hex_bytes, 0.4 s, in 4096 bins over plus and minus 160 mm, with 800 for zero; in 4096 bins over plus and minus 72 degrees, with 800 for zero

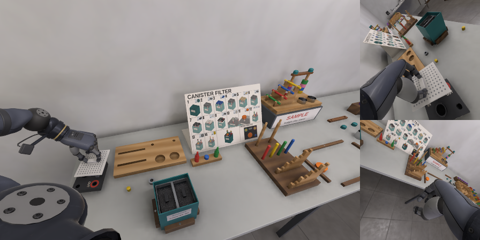R 493 338 -6, 0 100 0, 3 0 100, 5, tips 15 32 125, 15 61 126, 7 44 74, -10 40 66, -21 39 60. L -341 497 377, 1 100 0, -100 1 -10, 17, tips 15 -25 124, 15 -69 125, 6 -45 63, -10 -43 56, -22 -42 51. Base. Head 33 39. Camera 631, 0 62 78, 100 0 0

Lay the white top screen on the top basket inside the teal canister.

800800800800800800F258008008008008008008008008008008008008008008007D584EA6D7FB8047D3FB1800800800800800800800800800800800800800800800800800800800800
